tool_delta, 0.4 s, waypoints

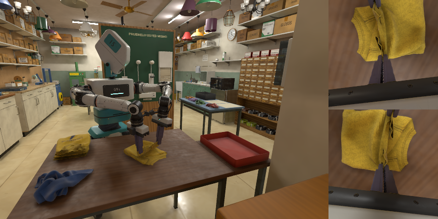R -134 440 826, 3 99 14, 74 7 -67, 4. L -33 439 936, -14 99 -4, -74 -7 67, 3. Base. Camera 1306, 0 24 97, 100 0 0

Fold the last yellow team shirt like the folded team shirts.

R497528522495499499496 L498472522505500501498 B500500500
